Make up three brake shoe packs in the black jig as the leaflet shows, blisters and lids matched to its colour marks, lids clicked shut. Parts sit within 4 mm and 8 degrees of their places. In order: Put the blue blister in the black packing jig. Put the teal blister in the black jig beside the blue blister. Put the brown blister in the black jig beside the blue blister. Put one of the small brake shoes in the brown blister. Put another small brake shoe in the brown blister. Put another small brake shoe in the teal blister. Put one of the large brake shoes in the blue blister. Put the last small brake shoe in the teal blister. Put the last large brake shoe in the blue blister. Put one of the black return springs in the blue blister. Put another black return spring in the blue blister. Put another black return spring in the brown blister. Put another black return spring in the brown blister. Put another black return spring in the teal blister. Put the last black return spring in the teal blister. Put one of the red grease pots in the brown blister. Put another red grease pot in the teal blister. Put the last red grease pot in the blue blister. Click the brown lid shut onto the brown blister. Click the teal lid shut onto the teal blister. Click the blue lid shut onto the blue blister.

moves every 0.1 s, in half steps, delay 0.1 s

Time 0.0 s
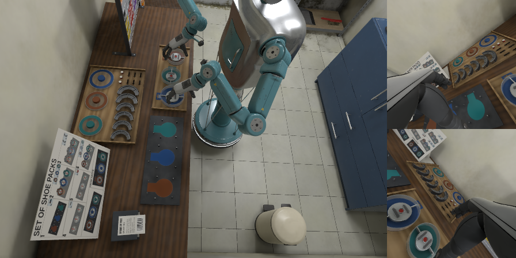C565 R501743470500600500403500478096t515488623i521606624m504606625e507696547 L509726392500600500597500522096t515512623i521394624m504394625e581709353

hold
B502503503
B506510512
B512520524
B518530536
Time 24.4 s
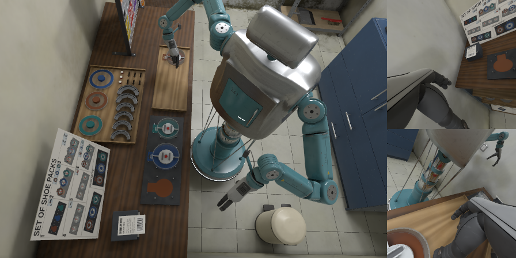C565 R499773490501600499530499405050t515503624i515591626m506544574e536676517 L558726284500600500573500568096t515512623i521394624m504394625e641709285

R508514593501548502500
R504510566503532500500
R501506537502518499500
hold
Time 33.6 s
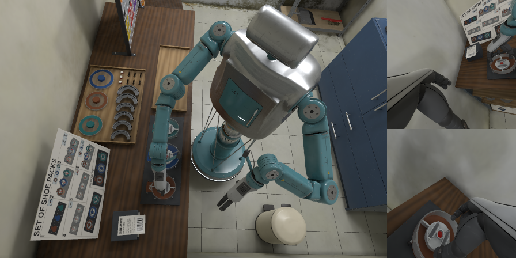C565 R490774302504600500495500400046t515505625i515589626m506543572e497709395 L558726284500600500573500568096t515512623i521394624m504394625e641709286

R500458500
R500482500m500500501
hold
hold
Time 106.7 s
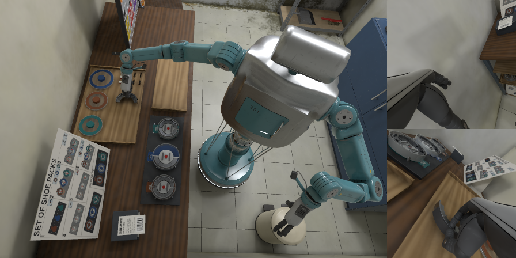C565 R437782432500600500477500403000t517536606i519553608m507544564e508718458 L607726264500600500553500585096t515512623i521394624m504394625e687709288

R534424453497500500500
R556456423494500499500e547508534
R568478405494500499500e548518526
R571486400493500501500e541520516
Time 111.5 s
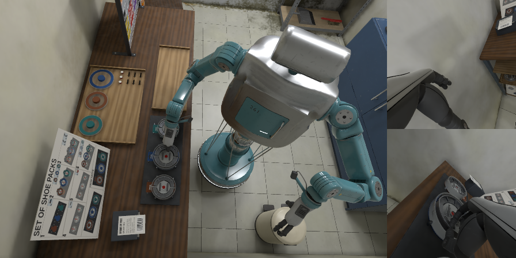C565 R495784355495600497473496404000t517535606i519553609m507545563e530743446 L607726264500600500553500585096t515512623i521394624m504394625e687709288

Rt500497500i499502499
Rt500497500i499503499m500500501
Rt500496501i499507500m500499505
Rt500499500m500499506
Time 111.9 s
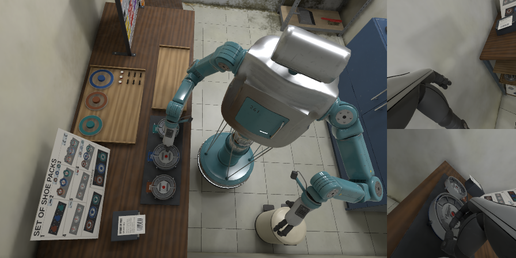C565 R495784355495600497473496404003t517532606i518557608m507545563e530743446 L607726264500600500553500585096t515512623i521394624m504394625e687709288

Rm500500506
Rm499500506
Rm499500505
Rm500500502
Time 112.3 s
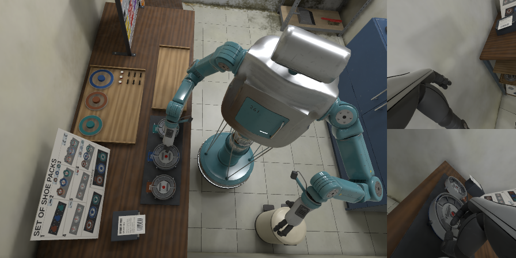C565 R495784355495600497473496404006t517531606i518562608m506544571e530743446 L607726264500600500553500585096t515512623i521394624m504394625e687709288

Rm500500502
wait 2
R500484500m500500501
R497468505500502500500t500501500
R483462534500512500500
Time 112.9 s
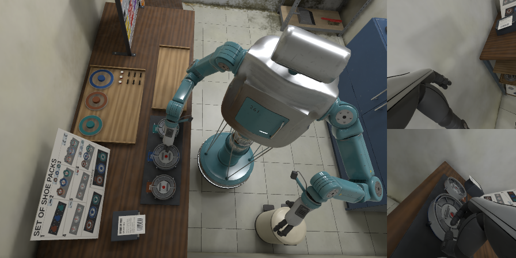C565 R495780355494600497473496404006t517532606i518562608m506543574e529742446 L607726264500600500553500585096t515512623i521394624m504394625e687709288

R471464566500524500500
R461472589497534500500e541484552
R454482600497540500500e554484552
R451488605499542498500e554482546
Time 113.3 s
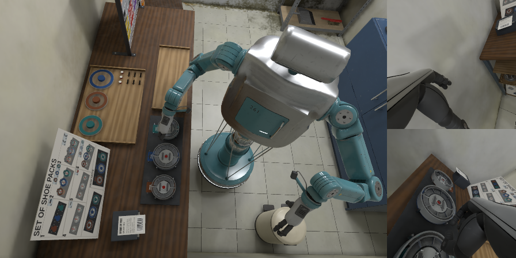C565 R487774373494600497451494413005t517532606i518562608m506543574e537738457 L607726264500600500553500585096t515512623i521394624m504394625e687709288

R450490608498542501500e554484539
R450494608498542501500
R450496608498542501500
R450498608498542501500
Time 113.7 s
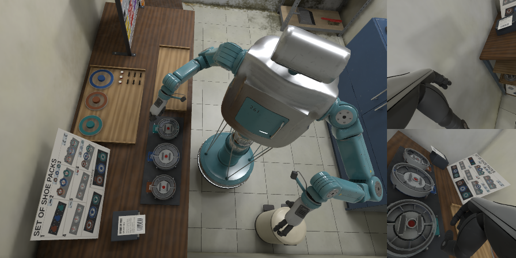C565 R478773393494600497430493429005t517532606i518562608m506543574e545736463 L607726264500600500553500585096t515512623i521394624m504394625e687709288

R450500608498542501500
R450502608498540501500
R452504607500540503500
R452510607500542503500
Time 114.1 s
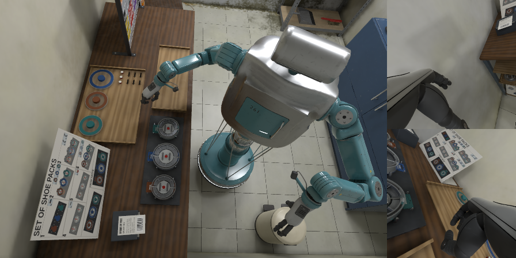C565 R466772416492600497412491454005t517532606i518562608m506543574e552734467 L607726264500600500553500585096t515512623i521394624m504394625e687709288

R451516605500542503500
R451522605500540503500
R452526604500540503500
R455528597500540503500
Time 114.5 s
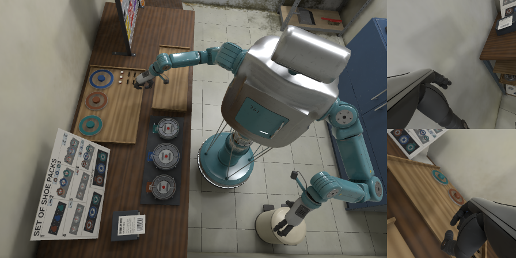C565 R454777442490599499401490486005t517532606i518562608m506543574e553735465 L607726264500600500553500585096t515512623i521394624m504394625e687709288

R458526589501536502500
R468520566501526502500
R479514542501516502500
R489508519501508502500
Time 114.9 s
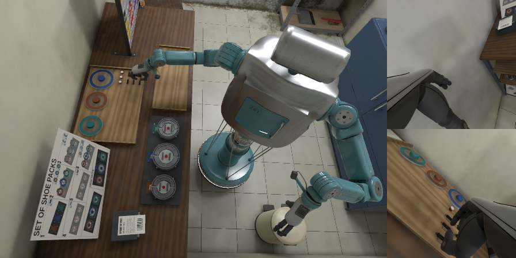C565 R448781456489599500401489505005t517532606i518562608m506543574e549736463 L607726264500600500553500585096t515512623i521394624m504394625e687709288

hold
hold
R502500499500500500500
R502502499
R502512499500496500500
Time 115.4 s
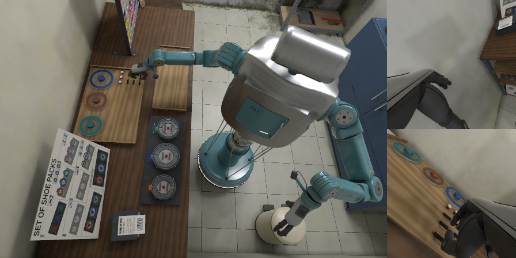C565 R447782458489599501401489508005t517532606i518562608m506543574e549737463 L607726264500600500553500585096t515512623i521394624m504394625e687709288

R502526499500494500500
R503538500500492500500
R506544501500492500500
R504534499
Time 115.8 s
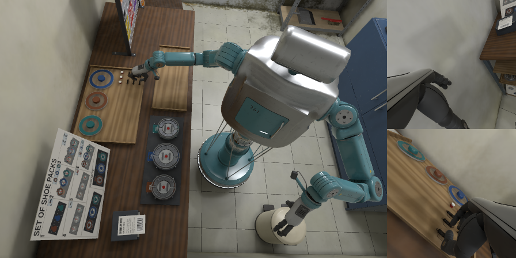C565 R447787457489599500401489504005t517532606i518562608m506543574e549737463 L607726264500600500553500585096t515512623i521394624m504394625e687709288

R500522500
hold
R500504500
Rt500501501i500496500
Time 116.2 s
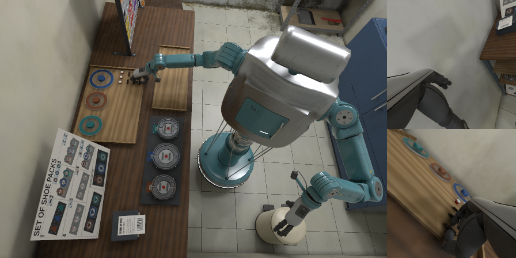C565 R448792457488599500401488502005t517533606i518562608m506543574e549738462 L608726264500600500553500585096t515512623i521394624m504394625e687709288

Rt501504501i501494500
Rt500504501i500497500
Ri500501499
hold
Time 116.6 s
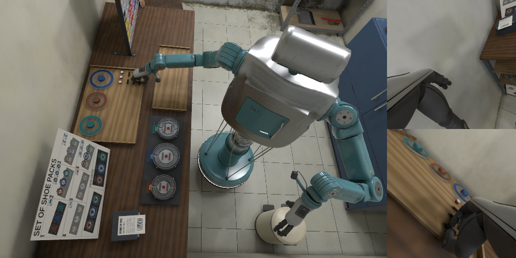C565 R448791457488599500401488502000t517535606i518558608m506543574e549738462 L608726264500600500553500585096t515512623i521394624m504394625e687709288

Rt500502500
Rt500502500
hold
Rt500502501
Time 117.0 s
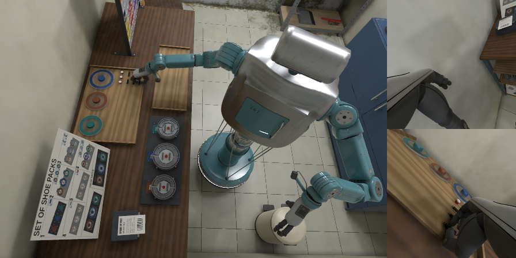C565 R448792457489599500401489502000t517537606i518560608m506543574e549738462 L607726264500600500553500585096t515512623i521394624m504394625e687709288

Rt500497501
Rt500499499i500498499m500500499
Rt501502498i501496498m500500497
Rt501503499i501495498
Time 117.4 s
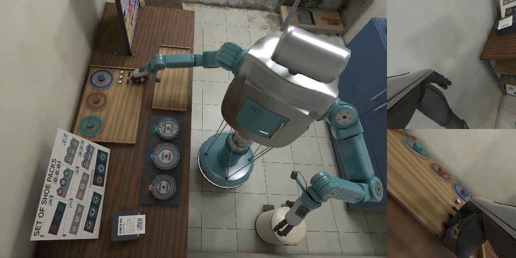C565 R448792457489599500401489502000t517537605i518559607m506543574e549738462 L607726264500600500553500585096t515512623i521394624m504394625e687709288

Rt501503499m500500497
Rt501503499m500500497
Ri501496499m500500497
Rt501504499m500500497
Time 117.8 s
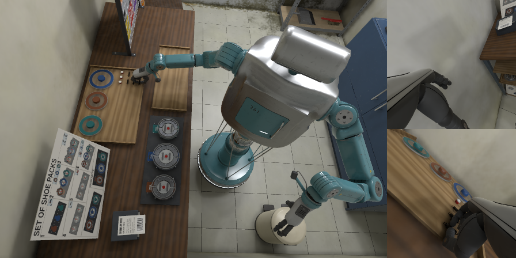C565 R448792457489599500401489502000t518538605i519558607m506543570e549738462 L607726264500600500553500585096t515512623i521394624m504394625e687709288

Rm500500497
Ri500496498m500500497
Rm500500497
Rt500505498m500500497
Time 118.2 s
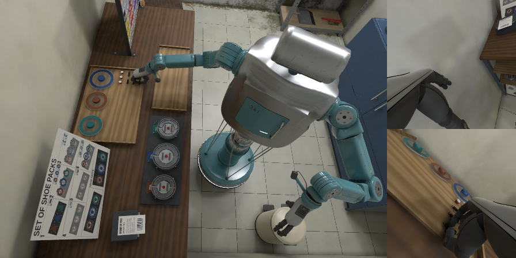C565 R448792457489599500401489502000t518538605i519558607m506544566e549738462 L607726264500600500553500585096t515512623i521394624m504394625e687709288

R500502500
R500494500
R500482500i501495498m500501499
R500456500
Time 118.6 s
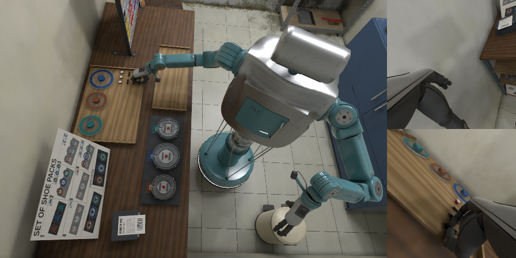C565 R448791457489599500401489502000t517538605i518558607m506544564e549738462 L607726264500600500553500585096t515512623i521394624m504394625e687709288

R499434493
R501432459500500497500
R504444421
R504464395499500496500
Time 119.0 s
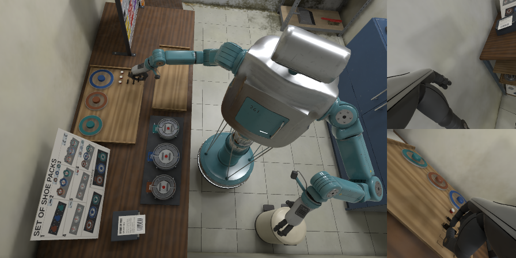C565 R448777449490599500401490502000t517538606i519557608m506544563e548737463 L607726264500600500553500585096t515512623i521394624m504394625e687709288

R505480384499502493500
R507488380
R510490380501500494500
R518492381499500493500
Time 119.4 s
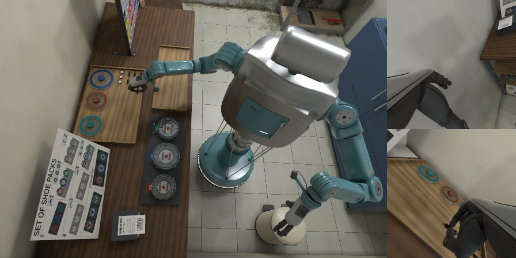C565 R450774427493600500400493503000t517538606i519557608m506544563e544742455 L607726264500600500553500585096t515512623i521394624m504394625e687709288

R522492383
R528496384499500496500
R533498384499500493500
R540500387499500493500
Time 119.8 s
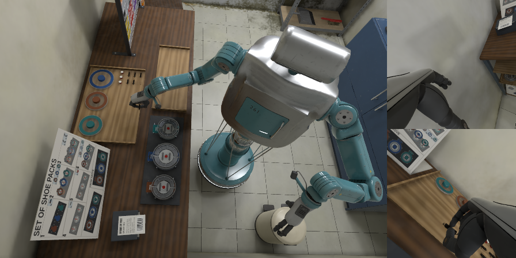C565 R456773401497600500400497504000t517538606i519557608m506544563e539747443 L607726264500600500553500585096t515512623i521394624m504394625e686709288

R547500389498500494500
R552502392498500494500
R556504394499500493500
R562508398499502493500e509510434
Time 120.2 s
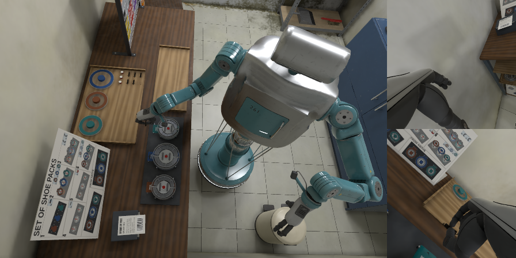C565 R468773375502600500400502504000t517538606i519557608m506544563e538752424 L607726264500600500553500585096t515512623i521394624m504394625e686709288

R567510401e500502452
R571512406499500496500e493500462
R573514409499500493500e487498462
R574514413499500493500e486496460
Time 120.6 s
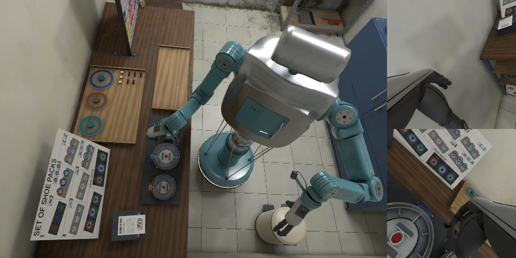C565 R482775357505600500400505505000t517538606i519557608m506544563e538752416 L607726264500600500553500585096t515512623i521394624m504394625e687709288

R568512421499500496500e498498456
R551510442499500496500e511500459
R531506462e512500470
R515502483
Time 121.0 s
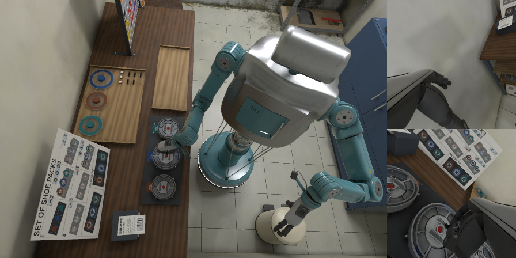C565 R495777342508600500400508505000t517538606i519557608m506544563e538752407 L607726264500600500553500585096t515512623i521394624m504394625e687709288

R503500495499500498500
hold
hold
R501516502
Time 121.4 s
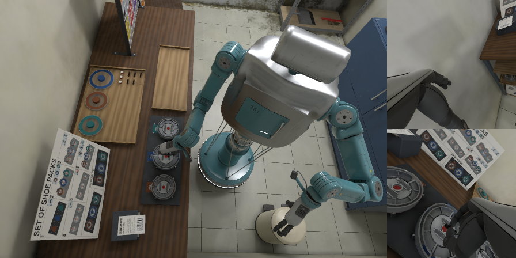C565 R496777340509600499401509505000t517538606i519557608m506544563e538752405 L607726264500600500553500585096t515512623i521394624m504394625e687709288

R502528503500498500500
R502532503e499502518
R501528504500498500500e491500517
R500524503500498500500e490498516
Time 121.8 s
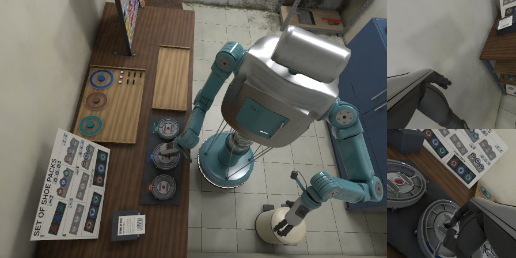C565 R496783341509600500400509504000t517538606i519557608m506544563e539752407 L607726264500600500553500585096t515512623i521394624m504394625e687709288

R500518500e489498512
R500510500
R500504500
hold
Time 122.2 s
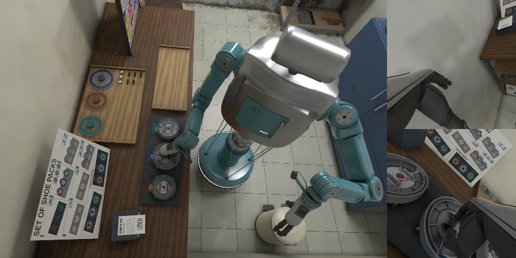C565 R496786341509600500400509504000t517538606i519557608m506544563e537752410 L607726264500600500553500585096t515512623i521394624m504394625e687709288

hold
Rt501503499i501497499
Rt500499500i500499500
Ri500501500
Rt500498500i500502500
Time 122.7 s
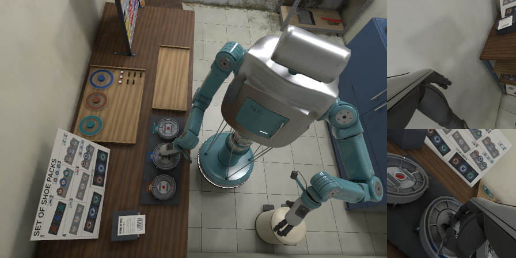C565 R496786341509600500400509504000t517537606i519557608m506544563e537752410 L607726264500600500553500585096t515512623i521394624m504394625e687709288

Rt500497500i500504500
hold
Ri499502500
hold
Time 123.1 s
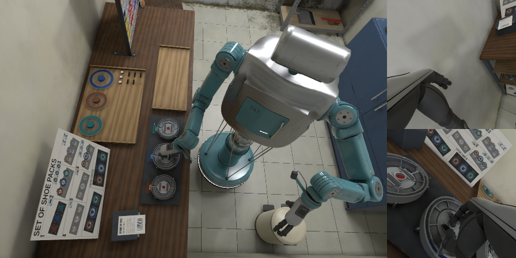C565 R496786341509600500400509504003t517535606i519561608m506544563e537752410 L607726264500600500553500585096t515512623i521394624m504394625e687709288

R500492500
R500476500t500499500m500499504
R491460517t500498500i500501500m500500506
R478448546500500503500m500500507
R466454576501502504500m500500506
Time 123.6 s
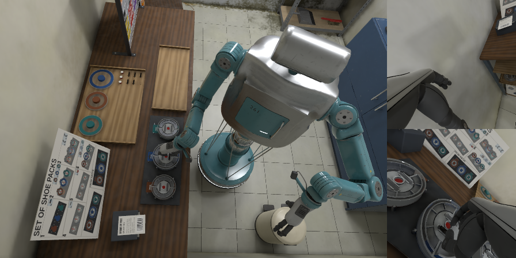C565 R496781342509600499400509504004t517534606i518561608m506544566e536752410 L607726264500600500553500585096t515512623i521394624m504394625e687709288

R455472597501502504500t500499501m500500502
R448486608501502504500m500500502e483486595
R446490609502502506500m500500502e489478598
R448490608502502506500
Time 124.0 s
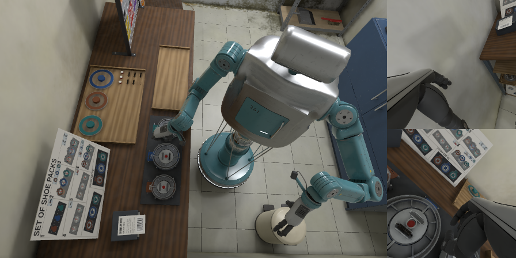C565 R485774365505600499400505505006t517532606i518562608m506544571e532749431 L607726264500600500553500585096t515512623i521394624m504394625e687709288

R449492609499502506500m500500502
R447494611499502506500
R447496611502502506500m500500501
R447498611502502506500
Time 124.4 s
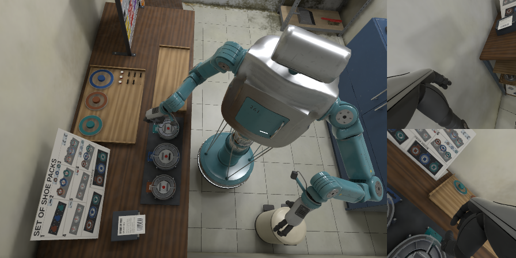C565 R473773388501600499400501506006t517532607i518562608m506544574e535742450 L607726264500600500553500585096t515512623i521394624m504394625e687709288

R447500611502502506500
R447502611501502507500e521462562
R449504609501502507500
R447508611
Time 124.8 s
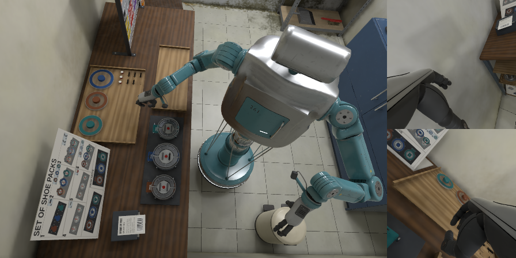C565 R462773409497600500400497507006t517532607i518562608m506544574e538736461 L607726264500600500553500585096t515512623i521394624m504394625e687709288

R449514609501502504500
R449520609501502507500
R450524608501502507500
R451526605502502506500e495474522
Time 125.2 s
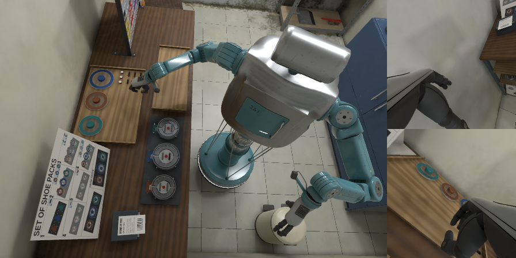C565 R451775433494600500401494508006t517532607i518562608m506544574e541730468 L607726264500600500553500585096t515512623i521394624m504394625e687709288

R451526600502502506500e486474518
R459522584501502507500
R473516560
R485508532
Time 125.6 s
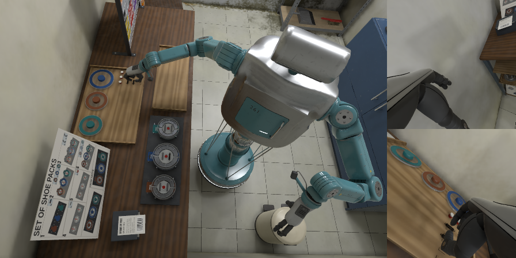C565 R440781453490599501401490509006t517532607i518562608m506544574e538725472 L607726264500600500553500585096t515512623i521394624m504394625e687709288

R494502512
hold
hold
hold
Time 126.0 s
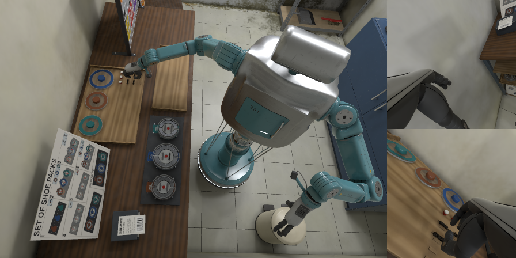C565 R438782458489599501401489509006t517532607i518562608m506544574e537724473 L607726264500600500553500585096t515512623i521394624m504394625e687709288

hold
hold
R500500497
hold
hold
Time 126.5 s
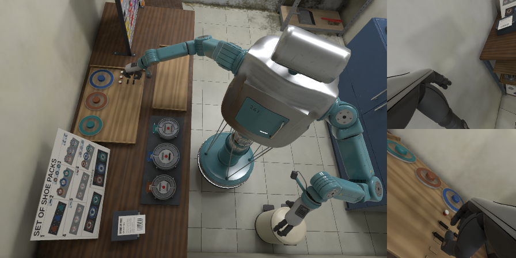C565 R438782457489599501401489509006t517532607i518562608m506544574e537724472 L607726264500600500553500585096t515512623i521394624m504394625e687709288

hold
R502514499500496500500
R503528500500494500500
R503538500500492500500
R504542499500492500500
